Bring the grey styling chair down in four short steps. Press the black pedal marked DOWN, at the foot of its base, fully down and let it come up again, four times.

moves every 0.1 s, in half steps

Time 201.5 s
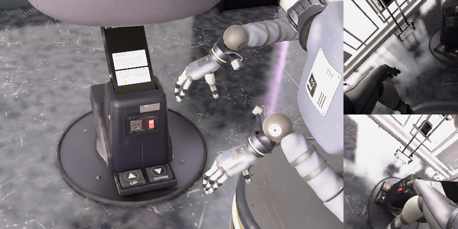C539 R526749586500600500401500483096t515488623i521606624m504606625r487607622l472604602e620706630 L544760505500600500599500517096t515512623i521394624m504394625r487393622l472396602e623746461

hold
Rt507504501i500503499m500501500
Rt537527501i501509496m500509499r500504499
Rt558557487i503525486m500522495r499513495l497504497
Rt549581466i505530479m500538483r497528485l494509493
Rt509586453i504527478m500535479r496530480l490516486
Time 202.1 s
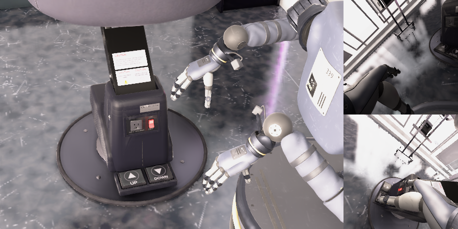C539 R526749586500600500401500483073t574542611i524627613m504631619r486622616l469607601e620706630 L544760505500600500599500517096t515512623i521394624m504394625r487393622l472396602e623746461

Rt485560464r496521484l491516485
Ri501505495l495508492
R500500500t489510494i501502497m501500500r499502498l498502497
Rt495498506i502494505m501470520r501488510l499498501
Rt491489514i502484512m501415515r504440521l502474513
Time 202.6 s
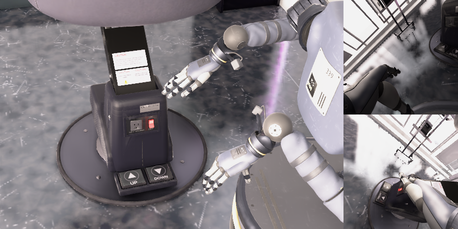C539 R526749586500600500401500483024t559601577i527636605m504644611r483639603l462617592e620706630 L544760505500600500599500517096t515512623i521394624m504394625r487393622l472396602e623746461

Rt484482517i503482513m501395472r507402491l511434504
Rt478484511i502481510m501426443r506415449l516424470
Rt483488507i501489504r504460440l511452450
Rt491495502i500494501l507486464
Rt497498499i500497500m500500493
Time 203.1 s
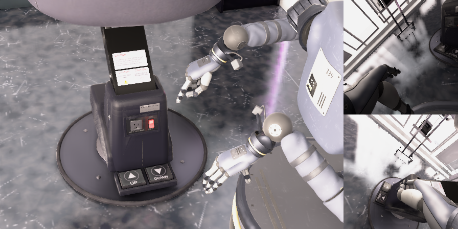C539 R526749586500600500401500484000t534580595i529609622m506539569r490538561l478536560e620706630 L544760505500600500599500516096t515512623i521394624m504394625r487393622l472396602e623746461

Rt500498499i500501499m500501495r500500497l501501495
R500508497500504500500l500502497
R497520494499510499500t500498500l500501497
R496538490499518496500t499499500
R494552486499524493500
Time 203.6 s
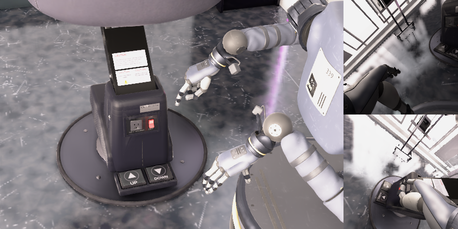C539 R525754585502600499400501491000t533578594i529610621m506540564r490538558l478537555e619711627 L544760505500600500599500517096t515512623i521394624m504394625r487393622l472396602e623746461

R492562483496530493500
R489570483496534493500
R487576479497536492500
R486576477497536492500
R484576479496536493500
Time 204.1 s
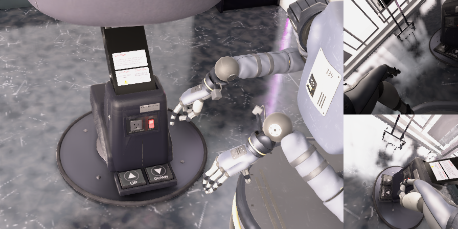C539 R522773580508600494403509521000t533578594i529610621m506540564r490538558l478537555e616728612 L544760505500600500599500517096t515512623i521394624m504394625r487393622l472396602e623746461

R483574480496536493500
R480574480497538492500
R479574479497538492500
R477574477497536492500
R476572479497536492500e465530436
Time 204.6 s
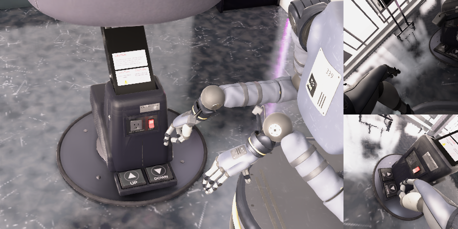C539 R517793574513598487417518552000t533578594i529610621m506540564r490538558l478537555e609741591 L544760505500600500599500517096t515512623i521394624m504394625r487393622l472396602e623746461

R476572482497536492500e459524442
R476574482496536493500e453518459
R479570482496534493500e452514472
R480564486499532493500e449508486
R484560490497528494500e453504490
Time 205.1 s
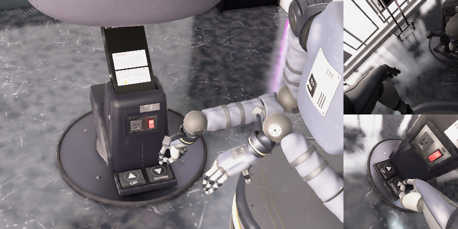C539 R511812569515597479439525575000t533578594i529610621m506540564r490538558l478537555e597745581 L544760505500600500599500517096t515512623i521394624m504394625r487393622l472396602e623746461

R490558496499522496500e459500499
R494556497499514496500e467500501
R497552500499506499500e477500497
R500546500500502500500e486500492
R500540500
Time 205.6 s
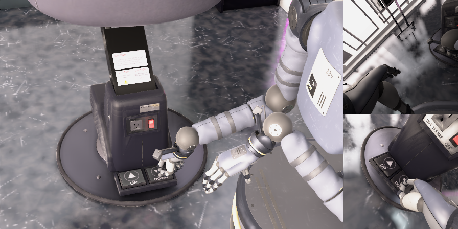C539 R509825568514596477449527582000t533578594i528608621m506540564r490538558l478537555e589745580 L544759505500600500599500517096t515512623i521394624m504394625r487393622l472396602e623746461

R504536499i501500500
R510534499i503501500
Ri504503500
Ri504505499
Ri505506499
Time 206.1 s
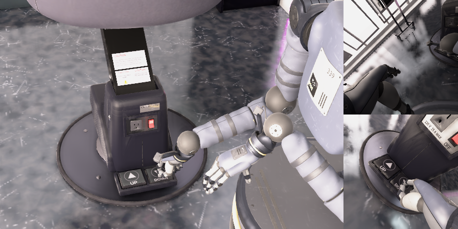C539 R508826568510598481448521583000t533578594i525604623m506540564r490538558l478537555e589745579 L544760505500600500599500516096t515512623i521394624m504394625r487393622l472396602e623746461

R514516497i505507498
R513496499i506507498
R507478499i506507498
R503468500
R500482500i501502499
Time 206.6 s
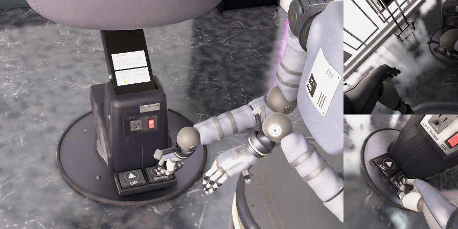C539 R510823568514597478449526582000t533578594i532613620m506540564r490538558l478537555e590745580 L544760505500600500599500517096t515512623i521394624m504394625r487393622l472396602e623746461

R501512501i497498501
R500538500i497497501
R500550500
R504546499i500499500
R511540497
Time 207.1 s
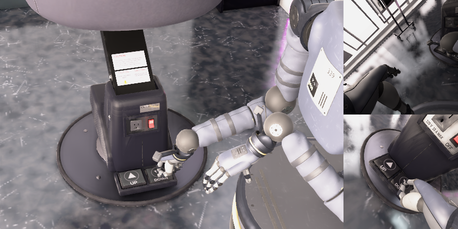C539 R508826568511597480448523582000t533578594i525607622m506540564r490538558l478537555e589745579 L544759505500600500599500516096t515512623i521394624m504394625r487393622l472396602e623746461

R514524497
R513498499
R508478500i504502500
R506468500e503496520
R501482501i501500500
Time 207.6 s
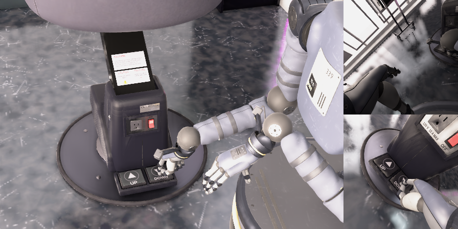C539 R510823568514597478449526582000t533578594i530611621m506540564r490538558l478537555e591745580 L544760505500600500599500517096t515512623i521394624m504394625r487393622l472396602e623746461

R500510500i499499500
R500538500
R500552500i499500500
R503546500
R511540497
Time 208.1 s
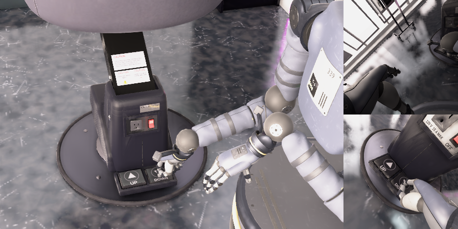C539 R508826569511597480448523582000t533578594i525604622m506540564r490538558l478537555e588745579 L544759505500600500599500516096t515512623i521394624m504394625r487393622l472396602e623746461

R516524496i504507499
R514498497i504508498
R510480499i504506498
R504468501i503504498
R500482500i501501500
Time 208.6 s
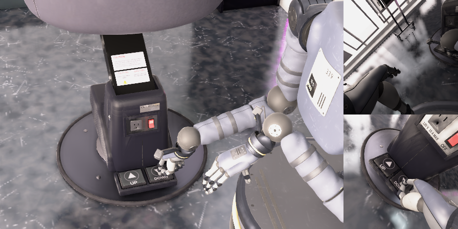C539 R510823568514597478449526582000t533578594i530612621m506540564r490538558l478537555e591746580 L544760505500600500599500517096t515512623i521394624m504394625r487393622l472396602e623746461

R500510500i499499501
R500538500i499498501
R500552500i499498500
R501546499i500500499
R508542497i503502499
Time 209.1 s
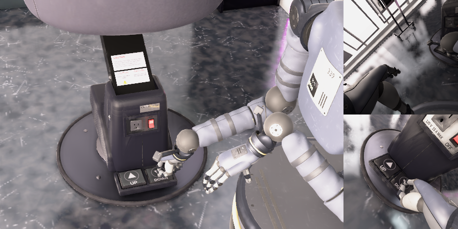C539 R508826568511597480448523582000t533578594i525606622m506540564r490538558l478537555e589745578 L544759505500600500599500516096t515512623i521394624m504394625r487393622l472396602e623746461

Ri503502500
hold
R517536497i504501500
hold
R516534499i505500501
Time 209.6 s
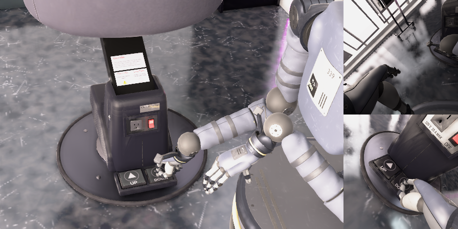C539 R508827568509598482448520583000t533578594i527610620m506540564r490538558l478537555e589746578 L544759505500600500599500517096t515512623i521394624m504394625r487393622l472396602e623746461

Ri505499501
Ri504499501
Ri504499501
R516520499
R514500500i504498501e497496517
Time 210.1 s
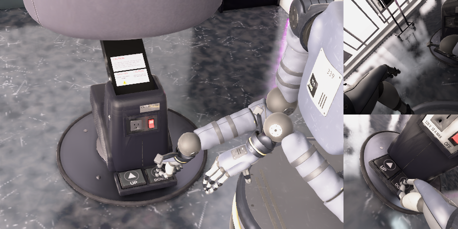C539 R508827568509598482448521583000t533578594i531613620m506540564r490538558l478537555e590746578 L544760505500600500599500517096t515512623i521394624m504394625r487393622l472396602e623746461

R508470500i501496502e503496523
R508444497i500495502e510494521
R511422492i497498501e518494518
R520410483i497500500
R534416475
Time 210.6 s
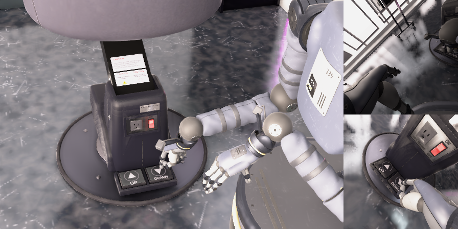C539 R512811566514596477449527582000t533578594i530609622m506540564r490538558l478537555e594745583 L544759505500600500599500517096t515512623i521394624m504394625r487393622l472396602e623746461

R542426466
R542442466
R534460475
R521478484
hold
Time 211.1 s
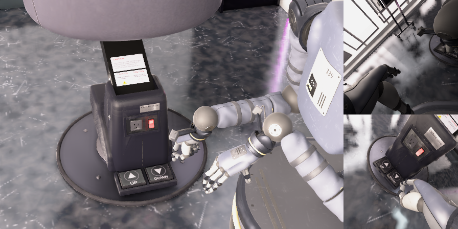C539 R521797559515596477449527581000t533578594i529610622m506540564r490538558l478537555e602745581 L544759505500600500599500517096t515512623i521394624m504394625r487393622l472396602e623746461

hold
hold
Rt500498503i499500500
Rt499485516i497499501m500498512r500498504l501500501
Rt493453531i495498502m499510541r500499529l502496513
Rt488426527i494497502m499542556r498520555l500507541
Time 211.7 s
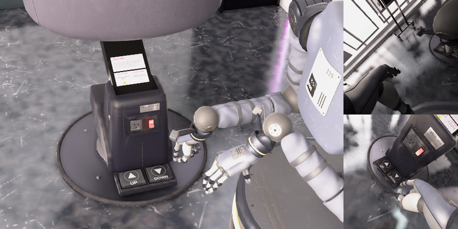C539 R521797559515596477449528581000t531561612i526609623m506538581r490534567l479536558e602745581 L544760505500600500599500517096t515512623i521394624m504394625r487393622l472396602e623746461

Rt486430512i495497501m498565544r497564556l495541551
Rt488454498m499554519r498564533l493569531
Rt493478495r500542507l496554507
Rm500510499r500518497l497526495
Rr500509498l500508497
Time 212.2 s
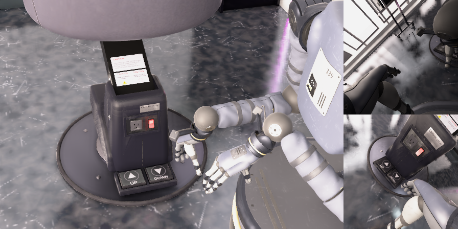C539 R521797559515596477449528581096t515489623i521606624m504604625r488601623l473599605e602745581 L544760505500600500599500517096t515512623i521394624m504394625r487393622l472396602e623746461

Rt500499500l499505498
Rm500501500l499504498
Rr500501500
Rl500501499
hold
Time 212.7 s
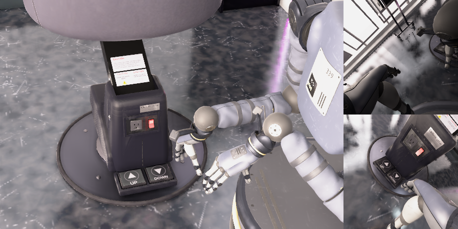C539 R521797559515596477449528581096t515488623i521606624m504607625r488607622l472604602e602745581 L544760505500600500599500517096t515512623i521394624m504394625r487393622l472396602e623746461

hold
hold
hold
hold
hold
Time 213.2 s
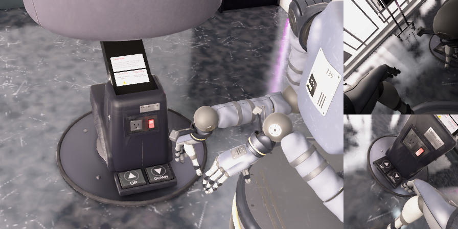C539 R521797559515596477449528581096t515488623i521606624m504607625r488607622l472604602e602745581 L544760505500600500599500517096t515512623i521394624m504394625r487393622l472396602e623746461

hold
hold
hold
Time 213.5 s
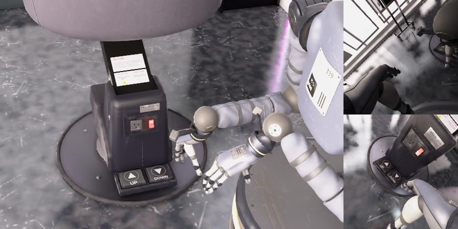C539 R521797559515596477449528581096t515488623i521606624m504607625r488607622l472604602e602745581 L544760505500600500599500517096t515512623i521394624m504394625r487393622l472396602e623746461

hold
hold
hold
hold
hold
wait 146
done
